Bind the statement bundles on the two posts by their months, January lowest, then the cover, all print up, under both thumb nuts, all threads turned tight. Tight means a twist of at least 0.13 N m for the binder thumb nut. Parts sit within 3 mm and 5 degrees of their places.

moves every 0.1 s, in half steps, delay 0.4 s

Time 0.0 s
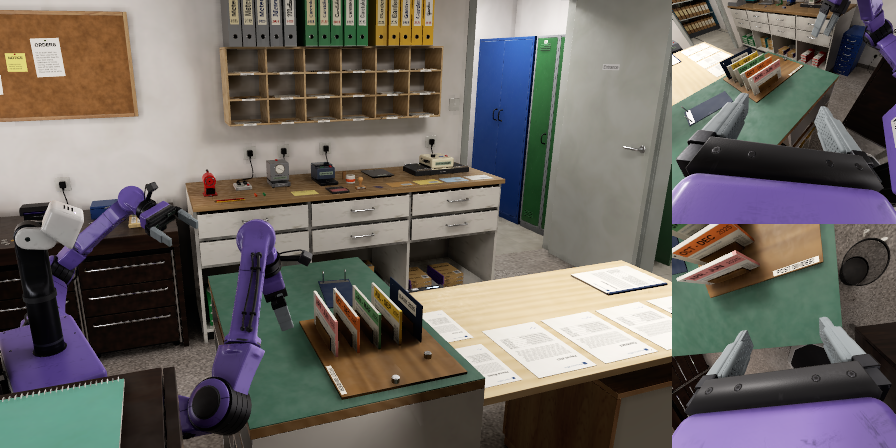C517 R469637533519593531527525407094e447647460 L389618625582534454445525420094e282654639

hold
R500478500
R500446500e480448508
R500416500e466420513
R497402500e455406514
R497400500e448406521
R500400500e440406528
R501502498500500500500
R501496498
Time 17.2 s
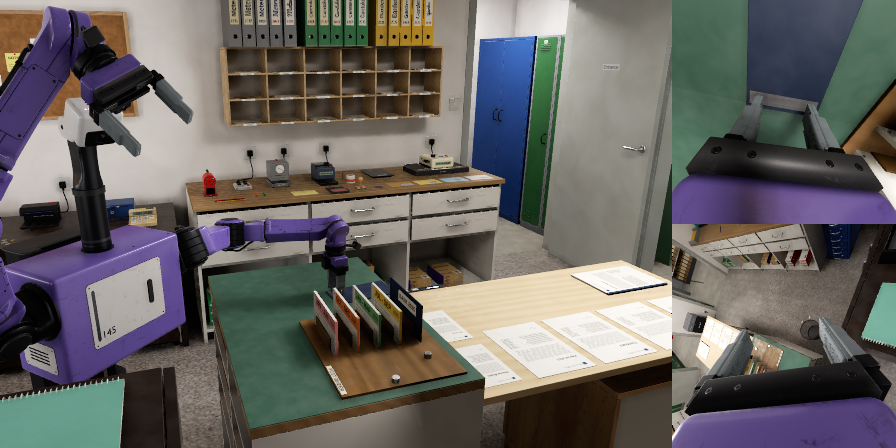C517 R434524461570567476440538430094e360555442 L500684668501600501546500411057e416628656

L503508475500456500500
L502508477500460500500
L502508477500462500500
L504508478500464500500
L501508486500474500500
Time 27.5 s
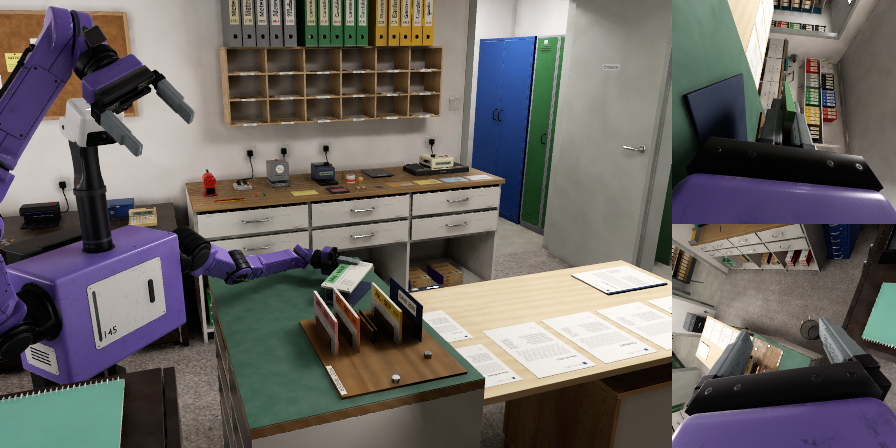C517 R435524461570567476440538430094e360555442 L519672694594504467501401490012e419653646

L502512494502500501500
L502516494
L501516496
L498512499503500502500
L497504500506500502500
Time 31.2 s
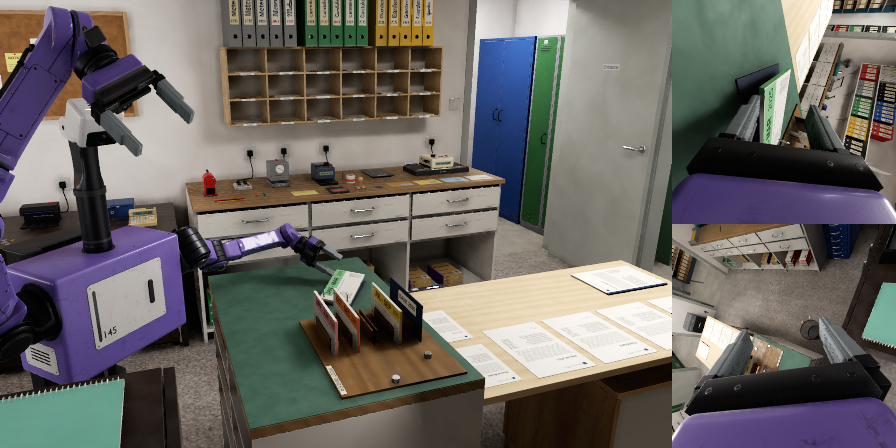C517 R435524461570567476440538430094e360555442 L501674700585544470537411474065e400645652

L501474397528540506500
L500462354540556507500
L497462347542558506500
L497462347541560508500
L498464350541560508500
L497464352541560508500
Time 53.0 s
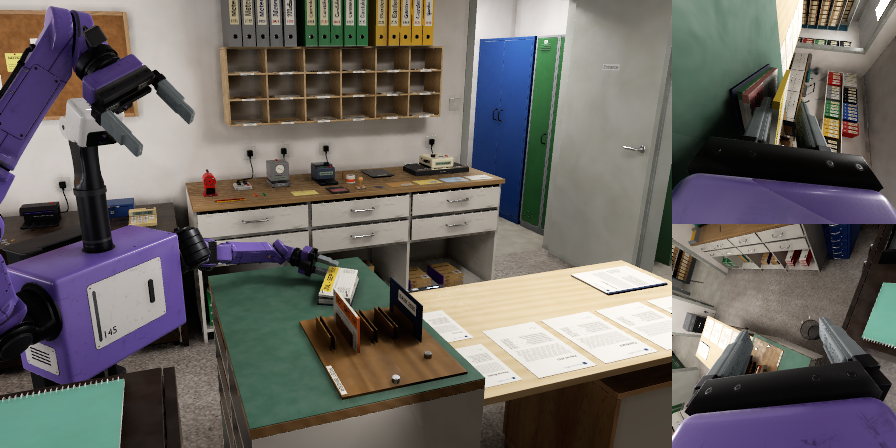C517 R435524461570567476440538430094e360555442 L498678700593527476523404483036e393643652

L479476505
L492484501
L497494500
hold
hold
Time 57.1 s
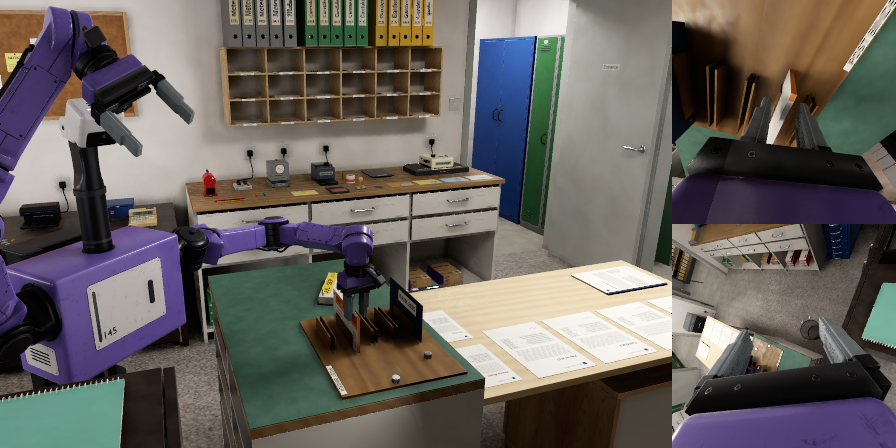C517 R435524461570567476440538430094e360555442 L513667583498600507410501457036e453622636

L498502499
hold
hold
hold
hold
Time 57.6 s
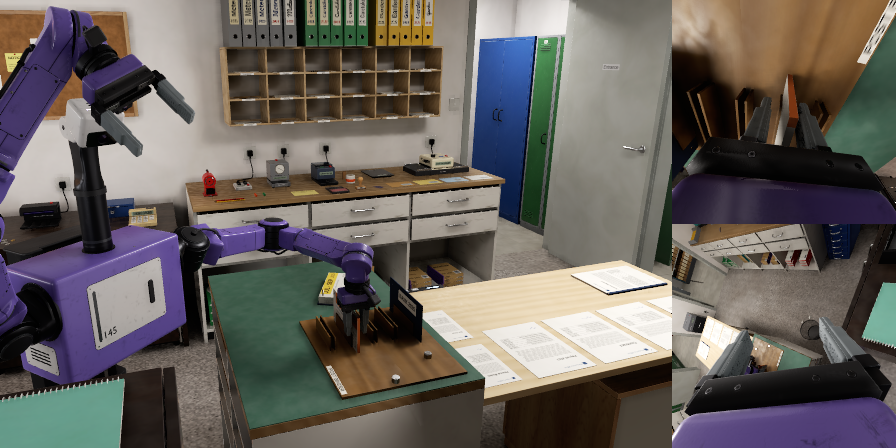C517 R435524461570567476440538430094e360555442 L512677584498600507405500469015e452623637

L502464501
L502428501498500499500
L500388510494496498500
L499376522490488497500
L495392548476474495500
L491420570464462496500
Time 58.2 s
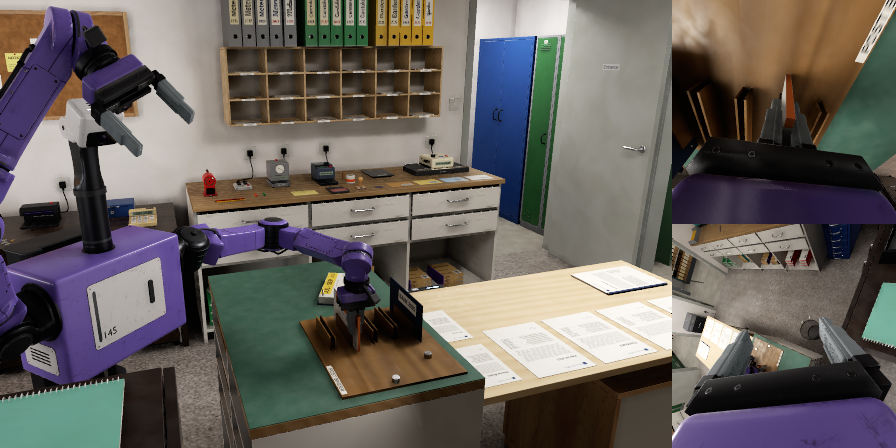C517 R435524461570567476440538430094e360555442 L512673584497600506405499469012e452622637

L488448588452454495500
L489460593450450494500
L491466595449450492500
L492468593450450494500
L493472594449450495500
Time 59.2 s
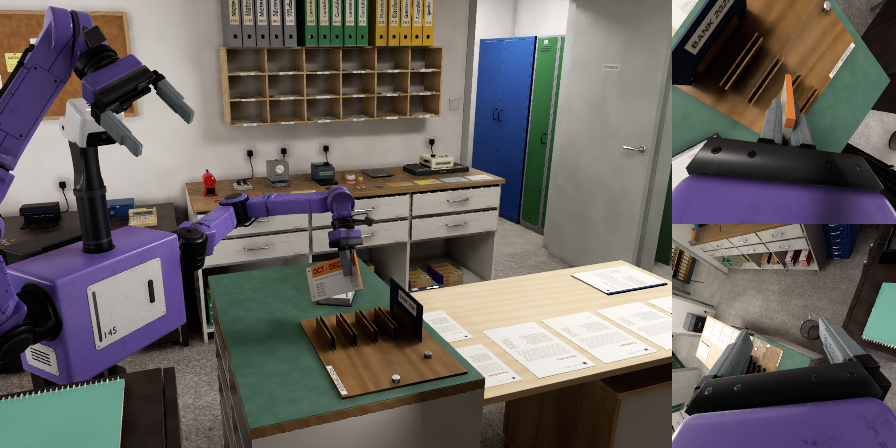C517 R435524461570567476440538430094e360555442 L510646613515588455433476430012e423609655

L496500601450450494500
L495500602450450494500
L496502604450450494500
L495508605450450494500
L497522606450450494500
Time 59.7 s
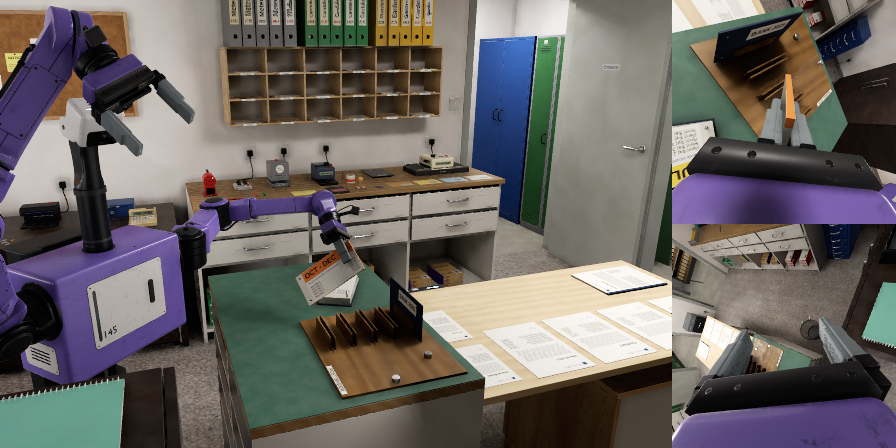C517 R435524461570567476440538430094e360555442 L510645635540565436461449424012e405613658

L496536608450450494500e473554490
L494548610450450494500
L493554611450450494500
L492556613450450494500
L492558613450448494500
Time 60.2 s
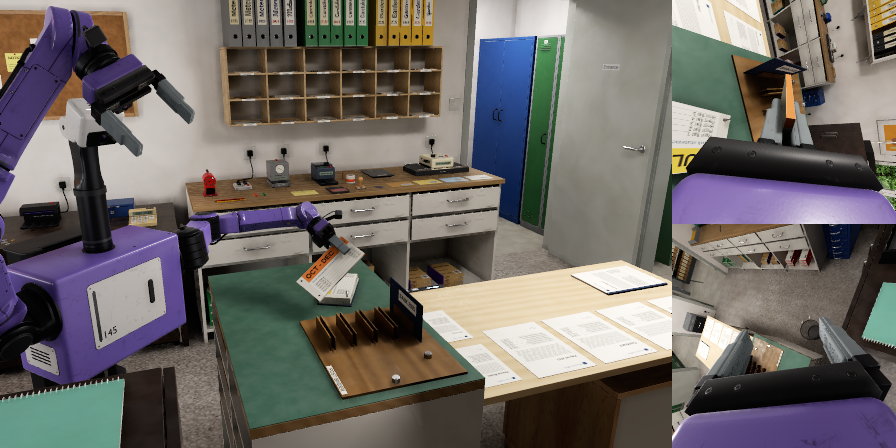C517 R435524461570567476440538430094e360555442 L509648661571534438487420441012e395626657

L492556613450448494500
L493556609452452495500
L494558582464464496500e522554479
L496560549478478496500e526544482
L499544522491490499500e518528486
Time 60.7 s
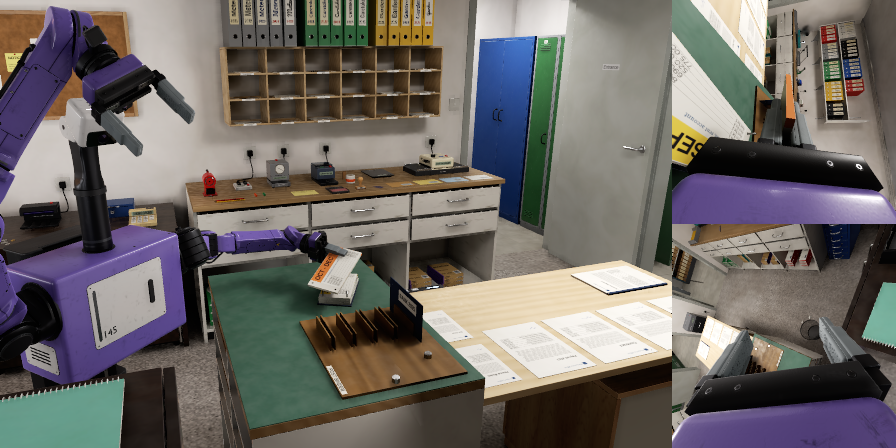C517 R435524461570567476440538430094e360555442 L508660686592510461500404473012e394641654

L500520507497496500500
hold
hold
hold
L498502499
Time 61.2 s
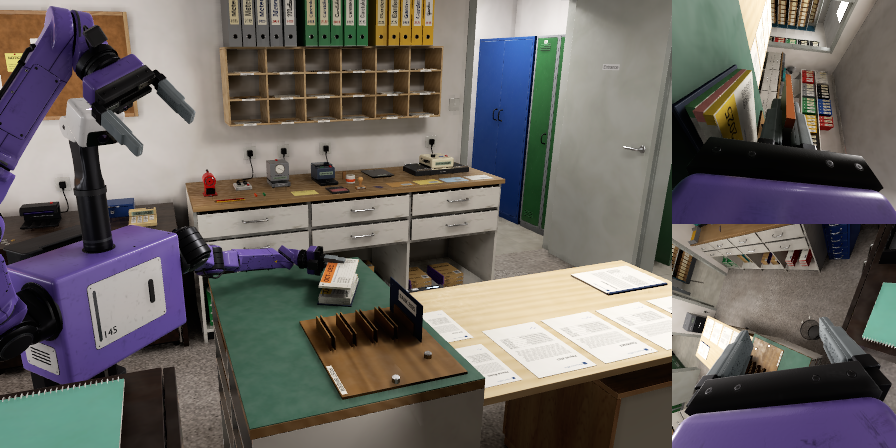C517 R435524461570567476440538430094e360555442 L507671698597503477501400491012e399649650

L498506499497500500500
L497510500
L498512499
L498512499
L500512497
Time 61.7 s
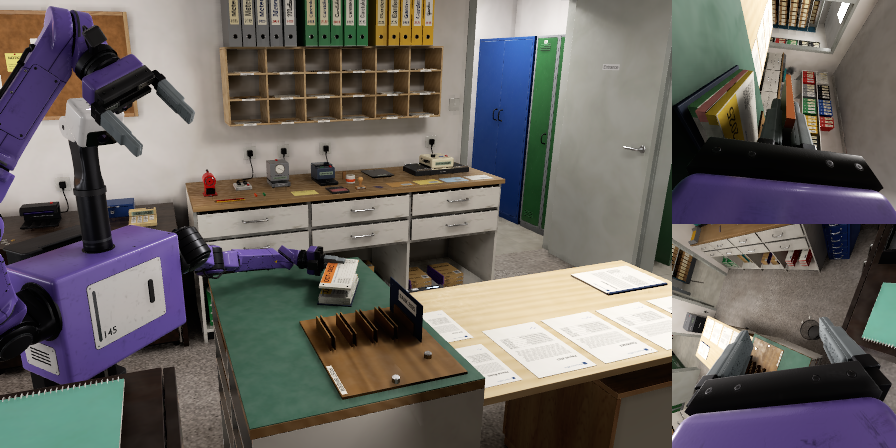C517 R435524461570567476440538430094e360555442 L507671697597503477501400490012e399649650

L502512497500500503500
L504510495501500506500
L504512495501500506500
L502514497
L500510497506500499500
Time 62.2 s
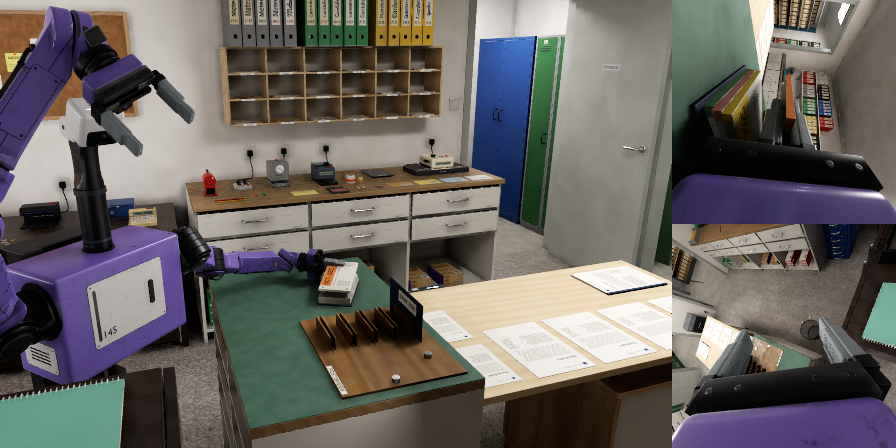C517 R435524461570567476440538430094e360555442 L507675697597503477501400491012e399650650

L498500496508502496500
L498494496507500497500
hold
hold
hold
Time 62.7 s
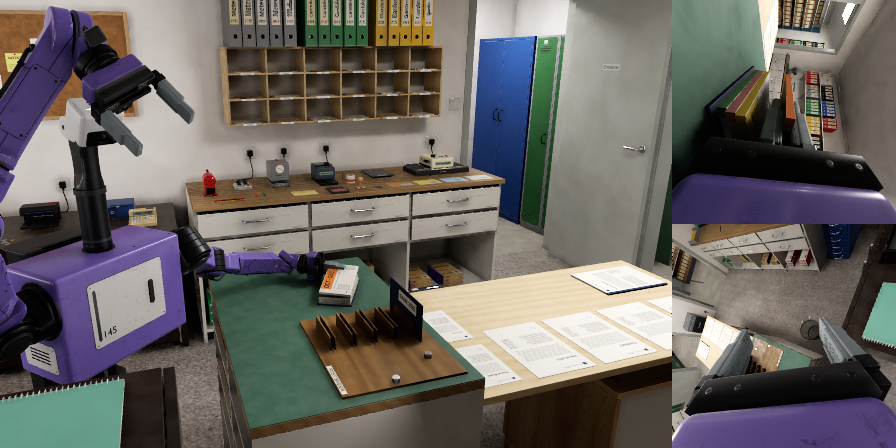C517 R435524461570567476440538430094e360555442 L507677697597505477503401489012e400650650

L498498499
L497498500500500500513
hold
hold
L500500500
L497500500
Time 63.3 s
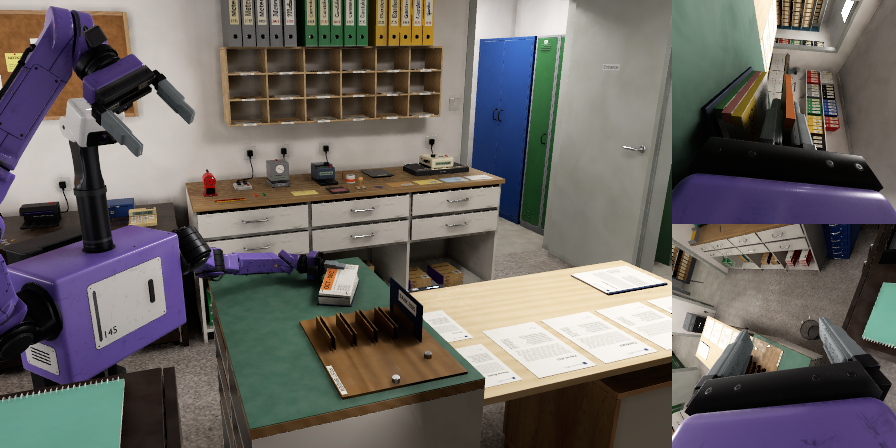C517 R435524461570567476440538430094e360555442 L507676696597505477503401487012e399651650

L486498502502502504500
L471494506503502512504
L454492509505500524500
L445492512506500532507
L439494513509500539500
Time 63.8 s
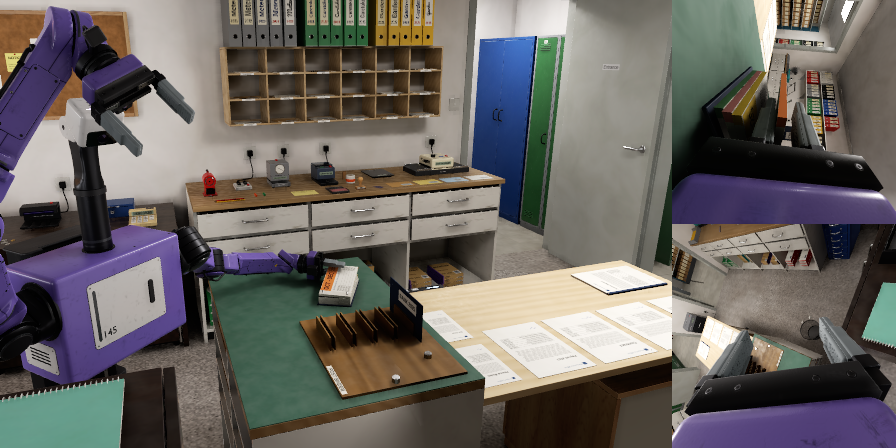C517 R435524461570567476440538430094e360555442 L506676697597506477503401487025e398650650

L439496513511500540500
L442498512509500536500
L445496512506500529500e466436510
L457484508
L471476506
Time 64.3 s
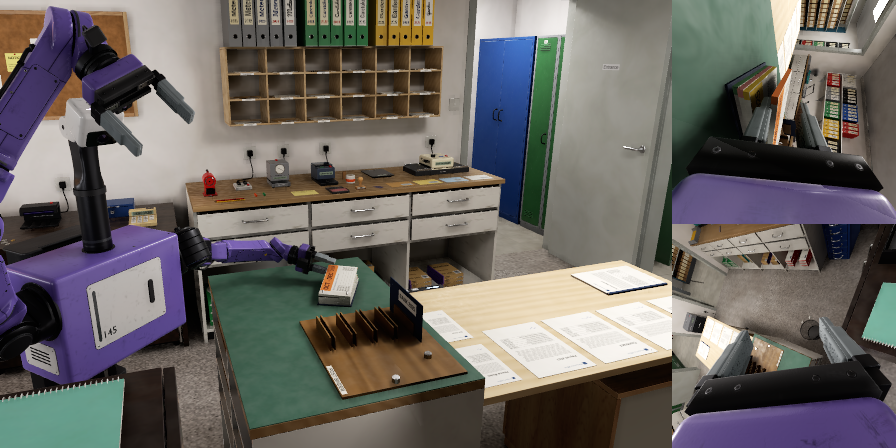C517 R435524461570567476440538430094e360555442 L495675699593530478526405481036e387639653

L486478502
hold
hold
hold
hold
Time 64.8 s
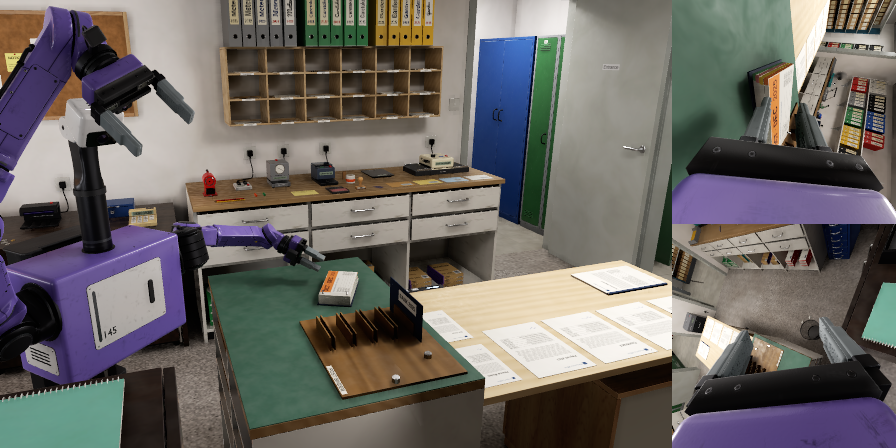C517 R435524461570567476440538430094e360555442 L486672701588542479538410479036e381629654

L525484462515518503500
L552470422527536507500
L576462389537552510500
L579470382537556510500
L579474382537556510500e561450517
Re501502498 L576478382537556510500e568450515
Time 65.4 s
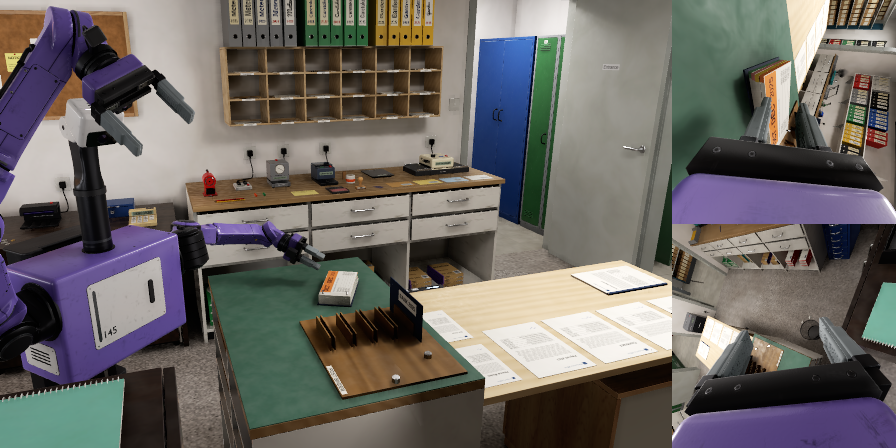C517 R435523461570567476440538430094e360555442 L490669696586545474537412469036e382627655

L575478384540556509500e576450511
L576478382540558509500e584460507
L576476385539556508500e595460502
L578478386537556510500
L577478388537556510500
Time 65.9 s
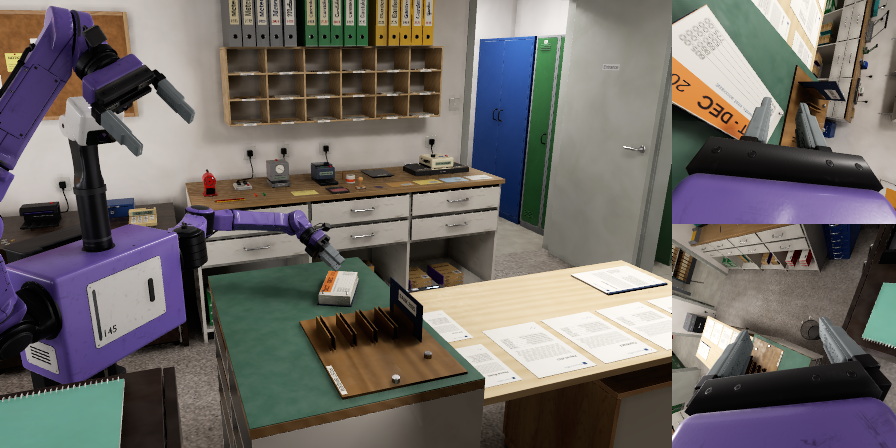C517 R435524461570567476440538430094e360555441 L507664670566561457521429432036e395617658

L576476389540556509500
L574476391540556509500
L574476391539556508500
L576476392539554508500
L578476393539554508500
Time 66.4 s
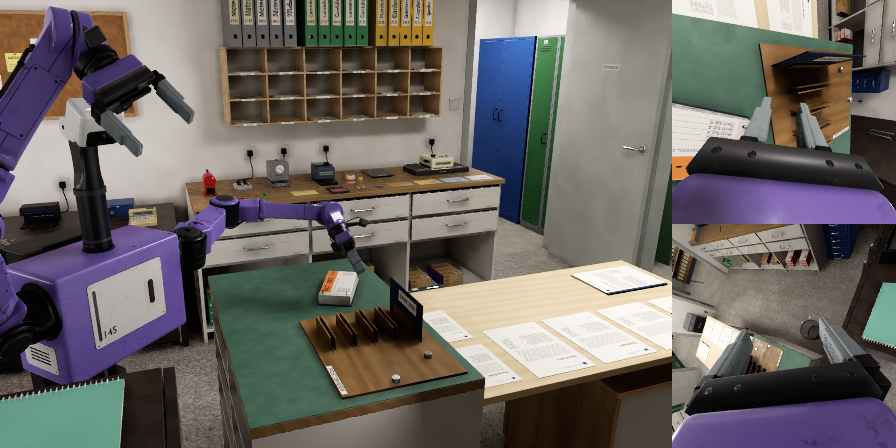C517 R435524461570567476440538430094e360555442 L523658644541579454490454412036e418610656

L579478394540554509500
L579478394540556509500
L580484393540556509500
L578492396539554508500
L570514407537548507500
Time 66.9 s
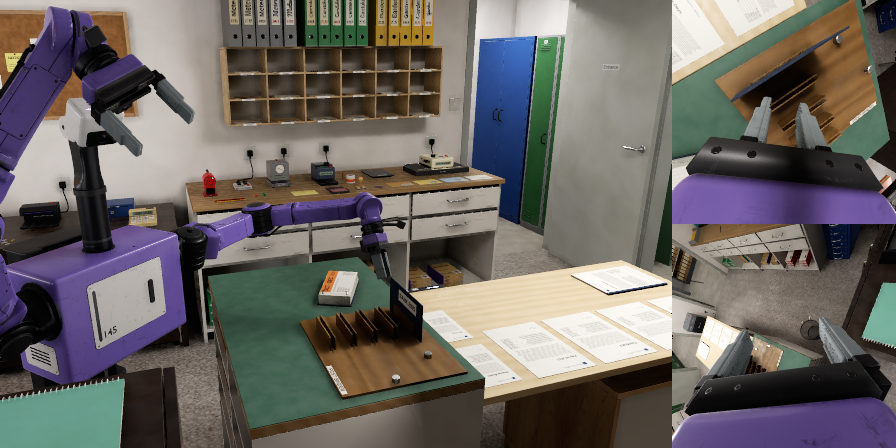C517 R435524461570567476440538430094e360555442 L538654623520591465458476413036e440614647

L557532425531540505500
L535530456520526502500
L517516483
hold
hold
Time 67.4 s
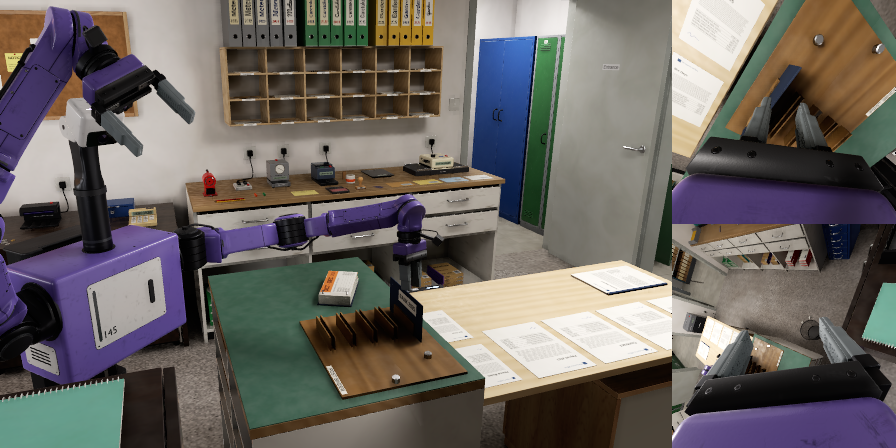C517 R435524460570567476440538430094e360555442 L555655599503599489425495434036e471613609

hold
L503526500501524498500
L502554497502548497500
L501576498502558497500
L503578500501548496500
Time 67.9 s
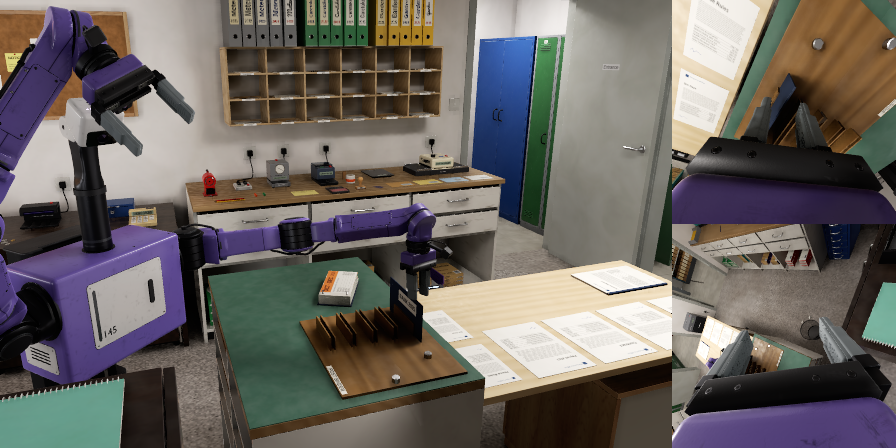C517 R435524461570567476440538430094e360555442 L557657597502600493421497438036e473612601

L502568501500530497500
L500554500
L500530500
L500514500500500500464
L500502500
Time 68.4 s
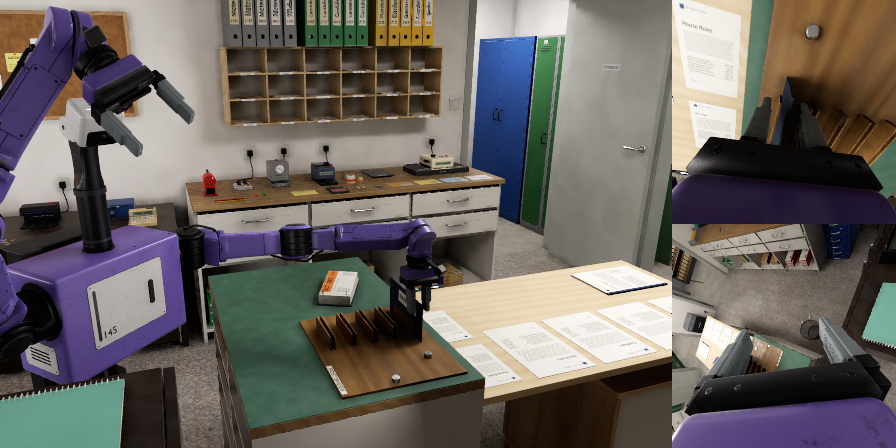C517 R435524461570567476440538430094e360555442 L558671596502600494405500467036e472618602

hold
hold
hold
hold
L500466500
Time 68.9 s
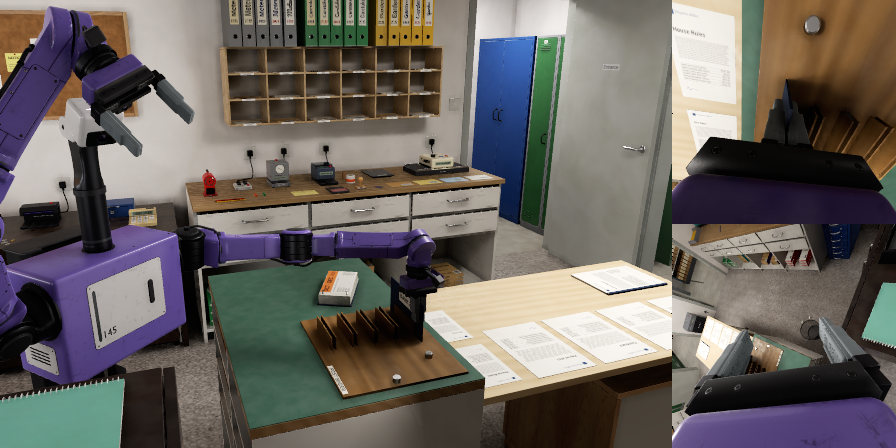C517 R435524461570567476440538430094e360555442 L558675596502600493405500469007e472620602

L499430502
L494390508494494498500
L485382521487486498500
L471406543474472496500e466490594
L459442564459462495500e447516624
L451464581451454492500
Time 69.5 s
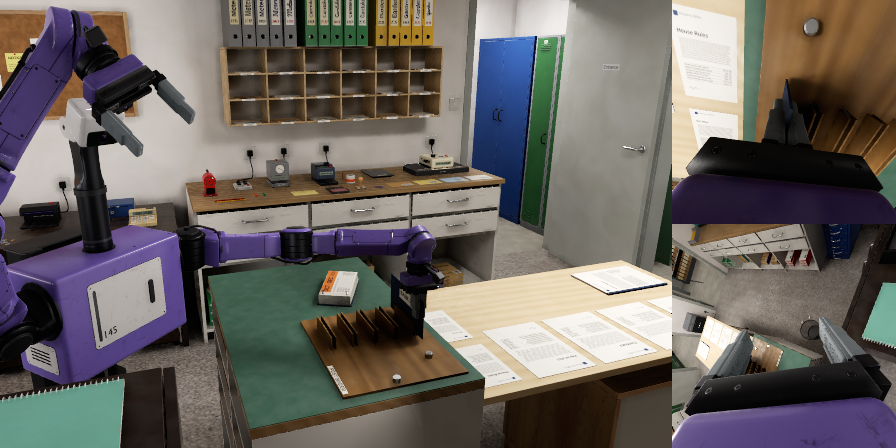C517 R435524461570567476440538430094e360555442 L558668596502600493405500469007e472616603

L449464587449452492500
L449458587449452492500
L450450582449452492500
L452450584449452492500
L452454584449450492500
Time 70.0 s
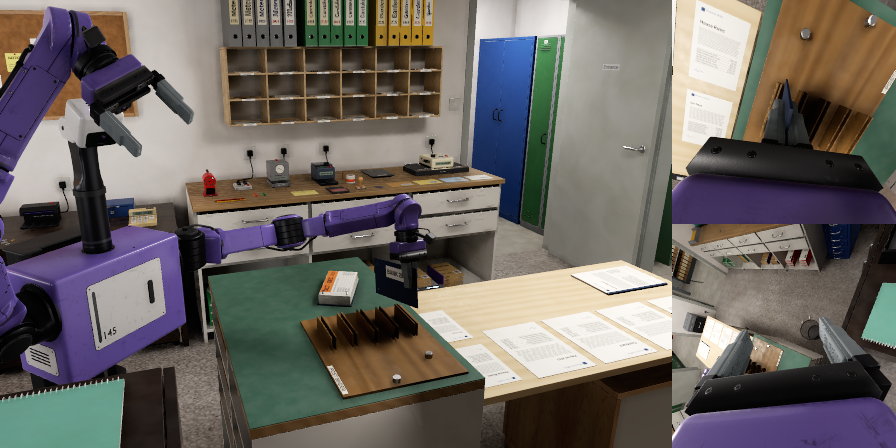C517 R435524460570567476440538430094e360555442 L552652606509596474413495450006e464616623

L453470589449450492500
L454484590449450492500
L455494593449452492500
L455498593449452492500
L455500593449450492500
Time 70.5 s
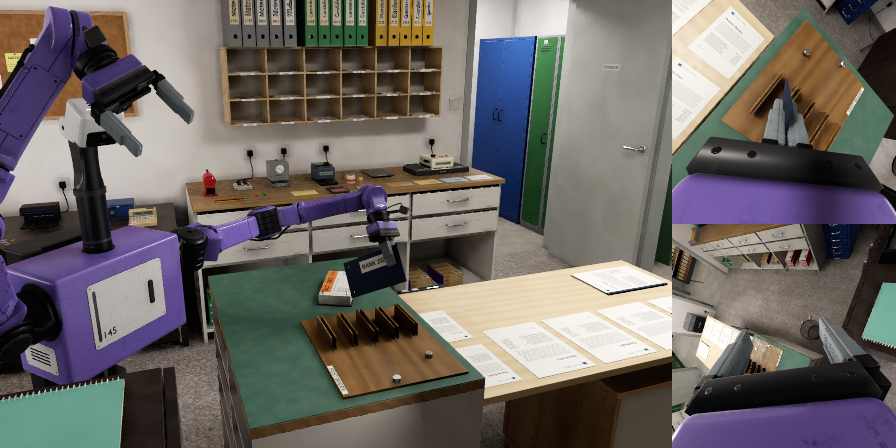C517 R435524461570567476440538430094e360555442 L541642626532577445438473426006e438612648

L453500595449450492500
L452502596449450492500e414536519
Re500498500 L453504599450452491500e417562512
L454518597450452491500e420586504
L454536597450452491500e428604494
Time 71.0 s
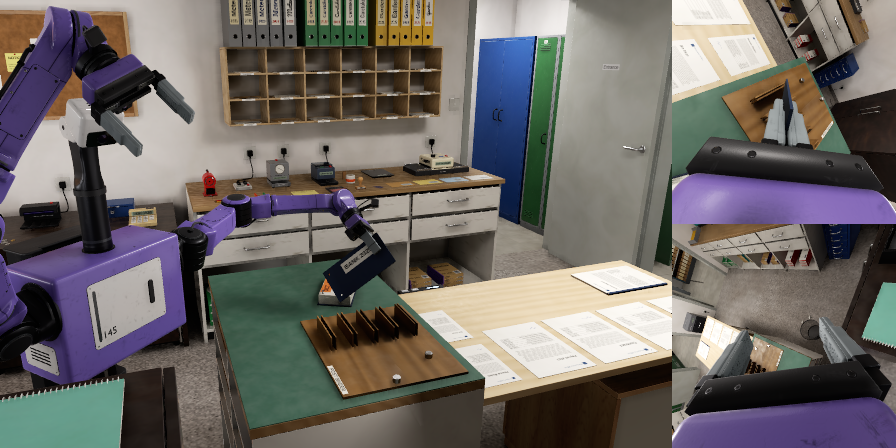C517 R435524461570567476440538430094e360555442 L531641646559551437465446424006e417610657

L454554597449452492500e437614484
L454566597450452494500e447614474
L454570597450452494500e455598470
L453570599451452492500e462578470
L450568602451452492500
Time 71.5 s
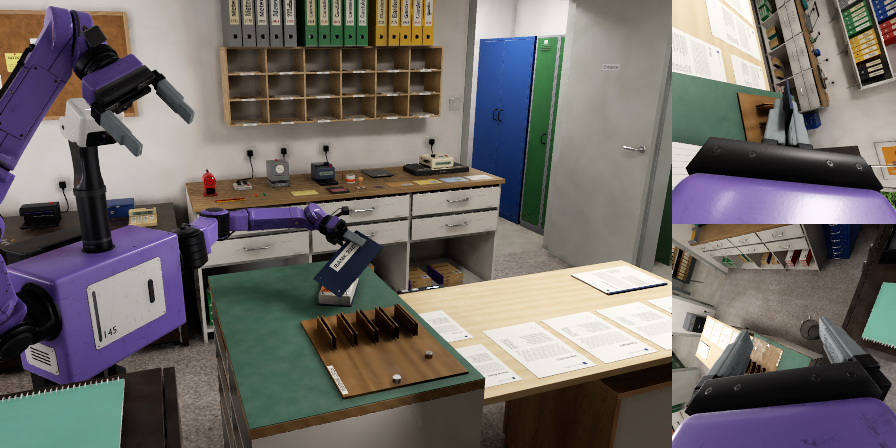C517 R435524461570567476440538430094e360555442 L521644669583523449486420441007e400628657

L451566598453454493500
L460564575465466494500
L475562544478478496500
L490542520
L498522506
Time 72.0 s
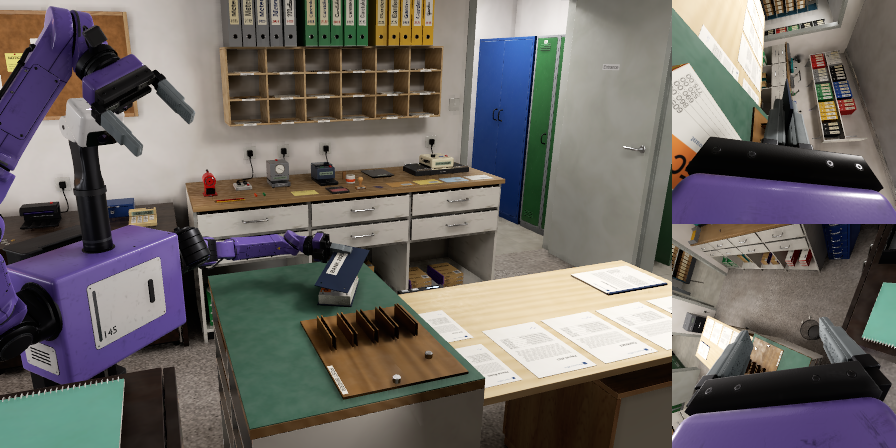C517 R435524461570567476440538430094e360555442 L512658688596505474497405469007e393644652

hold
hold
hold
L494500501498500499500
L492506501498498499500
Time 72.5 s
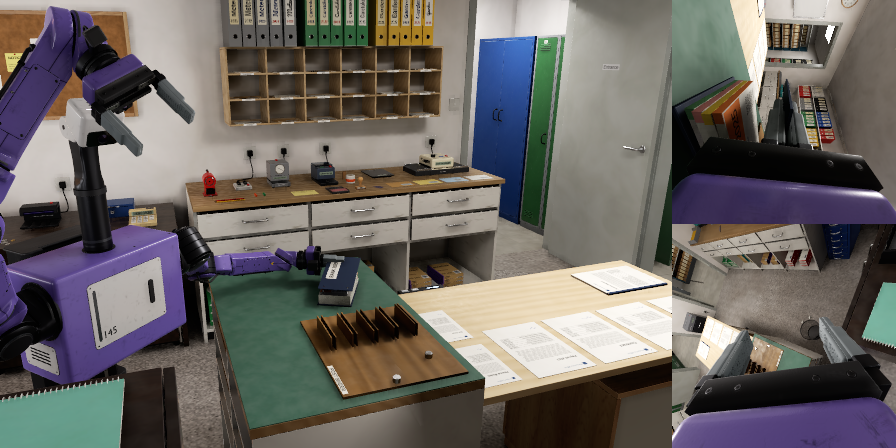C517 R435524461570567476440538430094e360555442 L507670699600500490498401486007e392652648

L492510501
L496512499
L498512499
L501512498
L502510497499500502500
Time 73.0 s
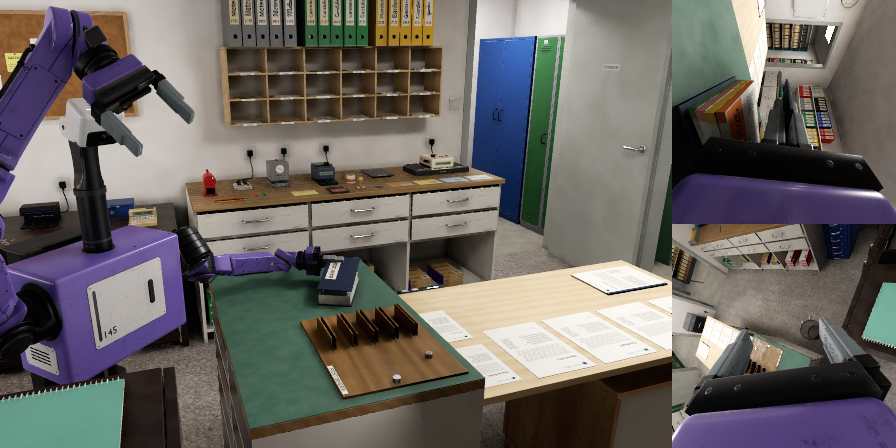C517 R435524461570567476440538430094e360555442 L506670699600500491498401486007e392653648

L505508494500500503500
L504508495
L501512498
L496512499
L494508498
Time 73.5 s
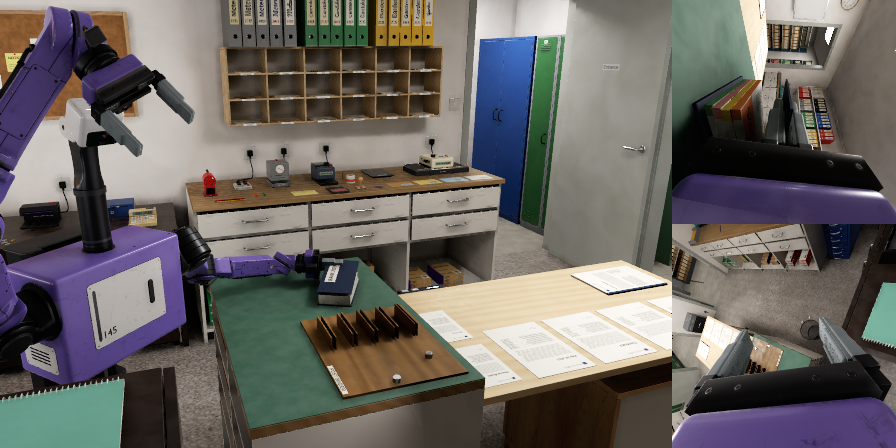C517 R435524461570567476440538430094e360555442 L506673699600500491498401487007e392654647

L496504499499500502500
L500502500497500500500
hold
L500500500
hold
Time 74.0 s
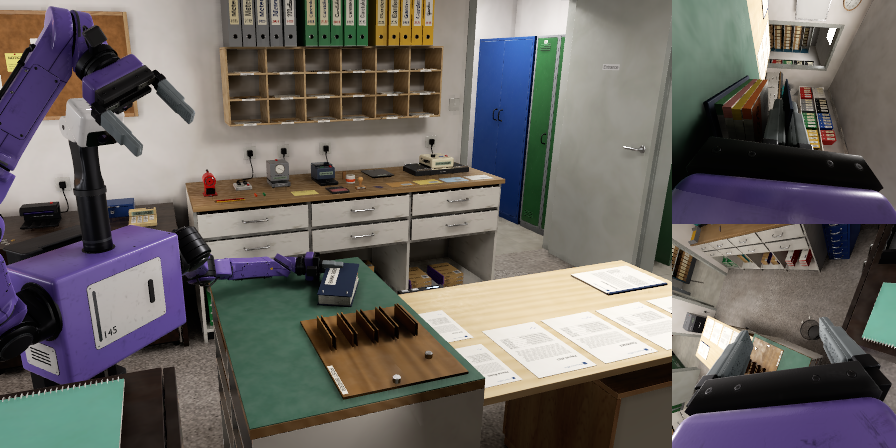C517 R435524461570567476440538430094e360555442 L506675699600501491499401486007e392654647

hold
L500500500500500500510
L500500500500500500508
hold
hold
L493496500500500503500
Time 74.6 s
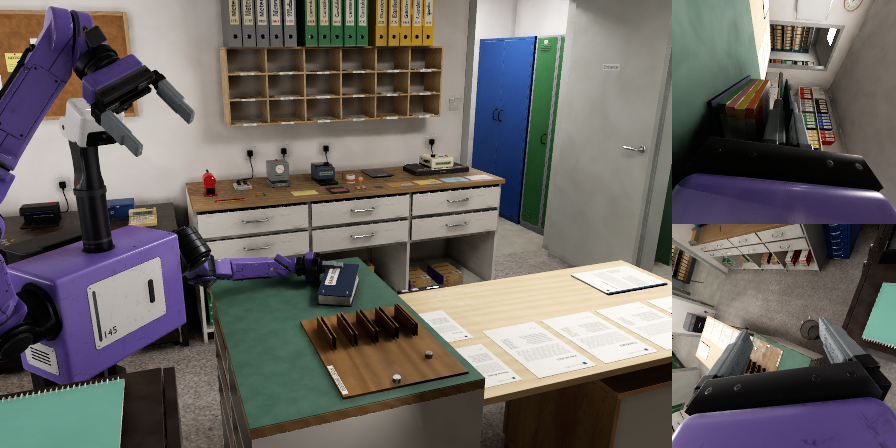C517 R435524461570567476440538430094e360555442 L506675699600501491500401487006e393654647

L477492501501500508500
L459490502501500518508
L446488503502500528500
L440486504501500536511
L439492503502500541500e441400524
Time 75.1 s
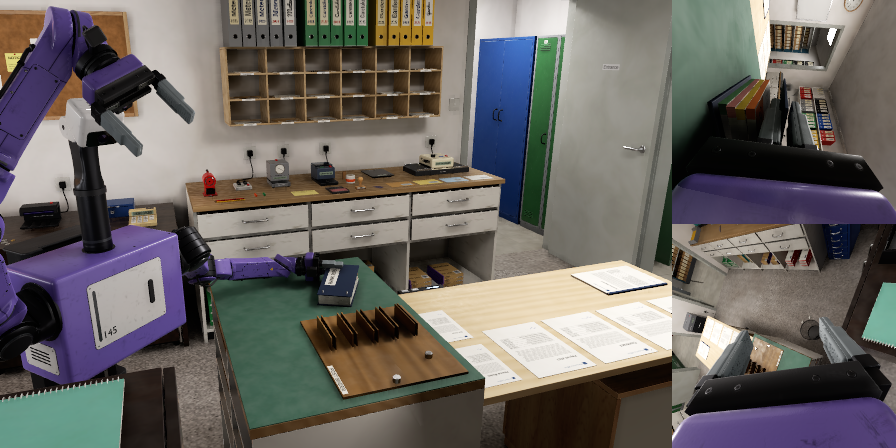C517 R435524461570567476440538430094e360555442 L506675699600501491500401487015e392654647

L439496503503500540500e451400519
L442498502503502534500e462400515
L450490504501502523500e473410507
L463478503e486420509
Re500500500 L479474502e492440504
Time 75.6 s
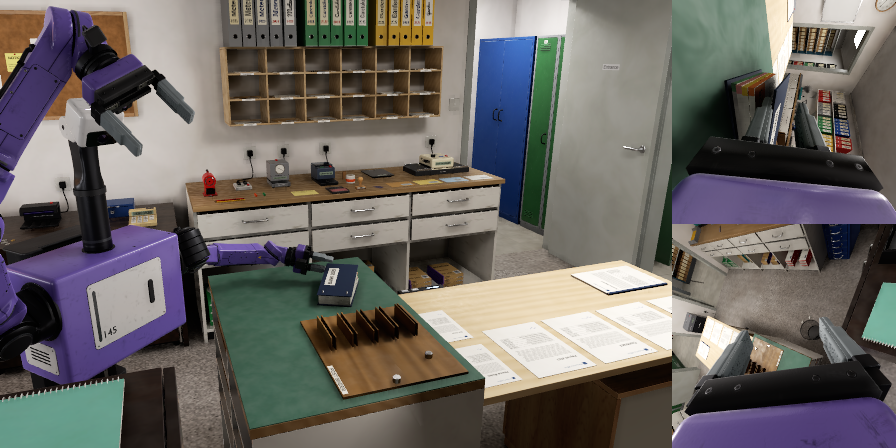C517 R435524461570567476440538430094e360555442 L493673700596525492524404486034e378636651

L492484501502500501500
hold
hold
L500500500
hold
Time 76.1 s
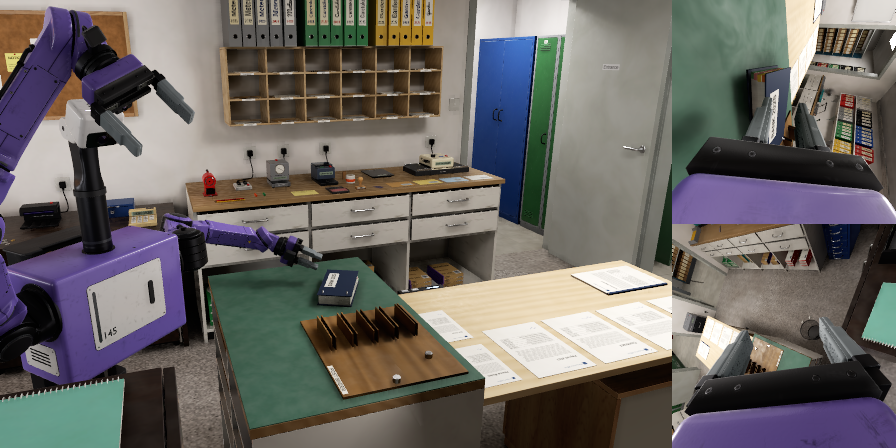C517 R435524461570567476440538430094e360555442 L484670700592538492536408485034e374621653

L514492478508510503503e502500501
L539478439519528511500e511492505
Re500500497 L564472405530544517500
L577478388536552521500
L579492384538556523500
L577502383538556523500
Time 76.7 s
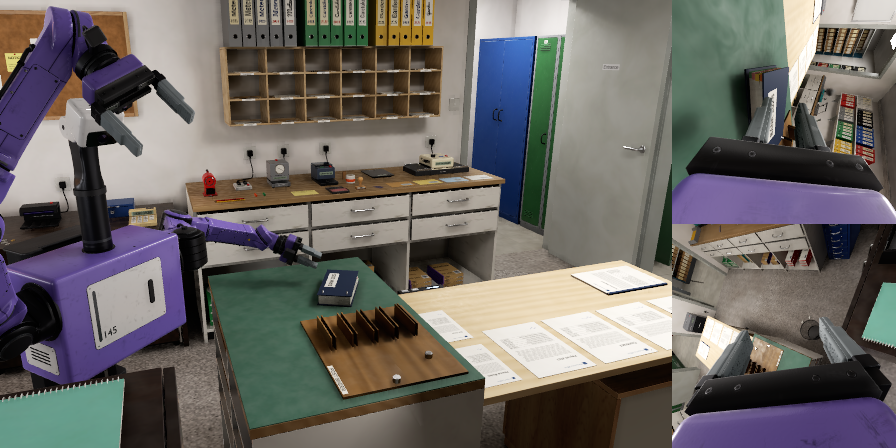C517 R435524461570567476440538430094e360556442 L486669699591539490537409481037e375620653

L576502385538556523500
L575502386539554521500
L576502389539554521500
L576504389538554523500
L576506389538554523500e617472491
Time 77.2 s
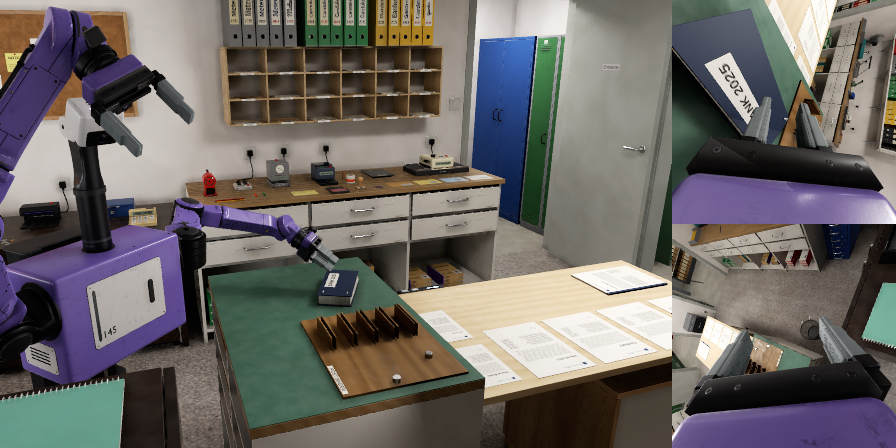C517 R435524461570567476440538430094e360555441 L502666674575559470535426443037e389609657

L574510391538554523500e621484484
L573510392539556521500e625502477
L575510394539556521500
L575508394539556521500
L574510398538554523500
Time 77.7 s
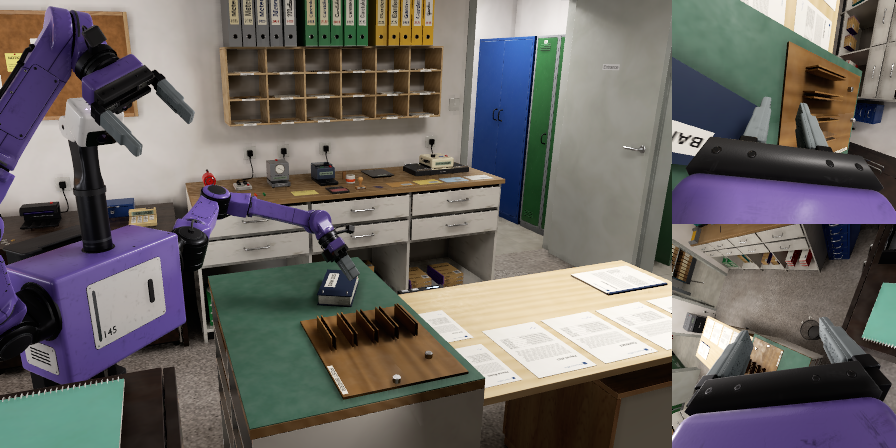C517 R435524461570567476440538430094e360555442 L518667649549579464514452413037e413601656

L575512401538552523500
L575512401539552521500e639594401
L579508399539552521500e638556371
L581500396540554519500
L565494414535546516500
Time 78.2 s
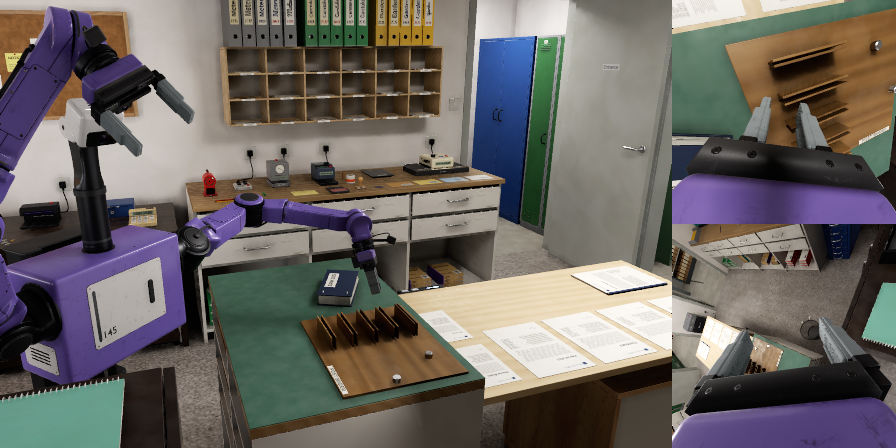C517 R435524461570567476440538430094e360555442 L534669626521595475479479404037e442615646

L540490445
hold
hold
L499498509
hold
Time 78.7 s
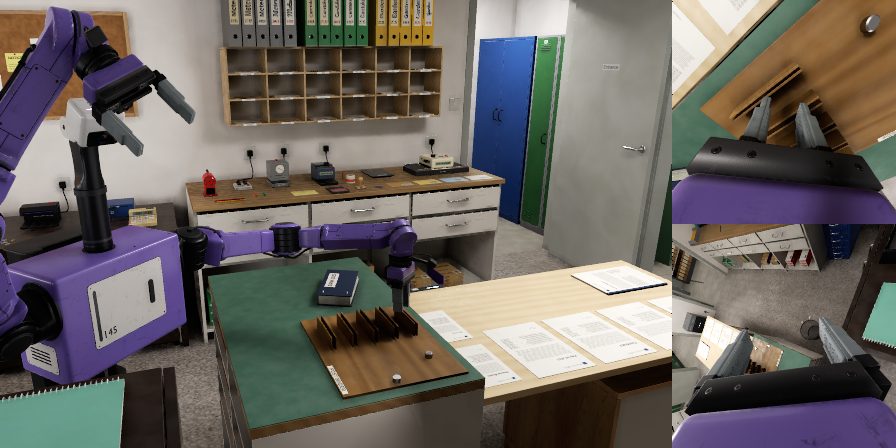C517 R435524460570567476440538430094e360555442 L549671605500600498446498416037e467621617

hold
B500500494
B500500480
L500500497500502500500 B500500463
R497500498 B500500451
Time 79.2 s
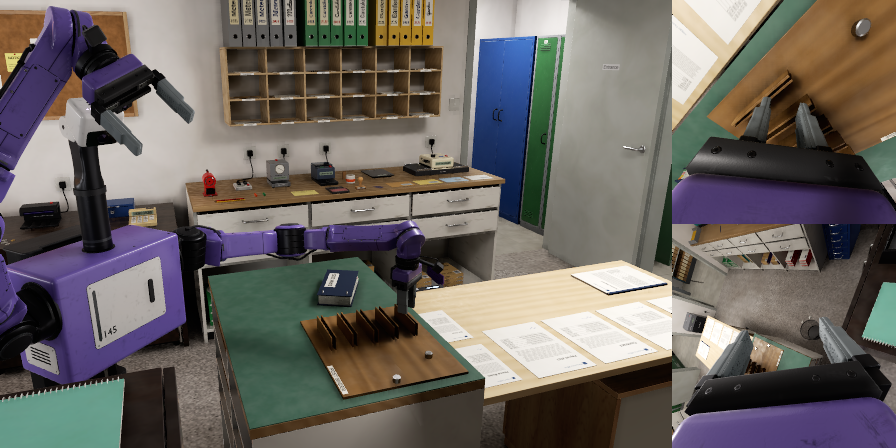C517 R435523461570567476440538430094e360555442 L550671604500600500445500417037e467621617

L500498493 B500500451
B500500462
B500500481
L500500507
L501502508
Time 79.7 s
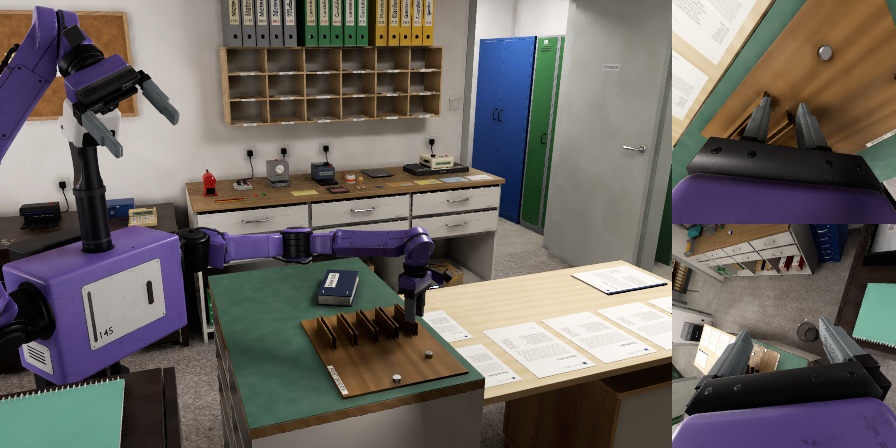C517 R428524455568567470434538435094e352555442 L555671587500600500437500422037e473621607

hold
hold
hold
L498498499
hold
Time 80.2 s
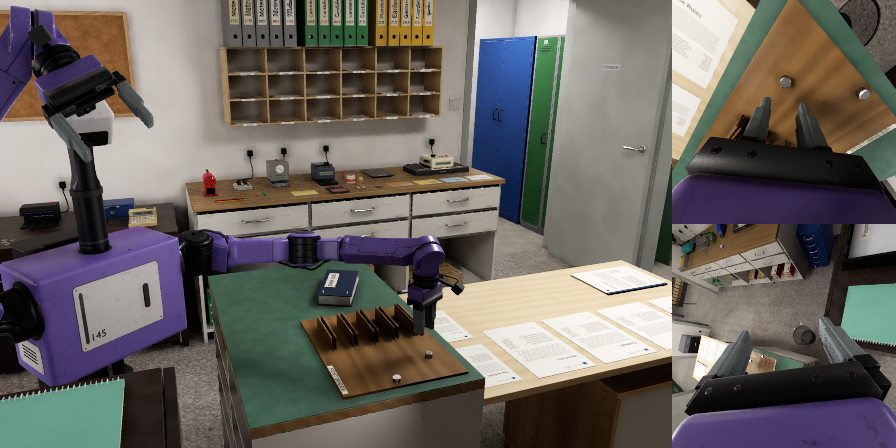C517 R422524450566567466430538440094e345555442 L558671573500600500432500427037e478621598

hold
hold
hold
hold
L496516492500460500500
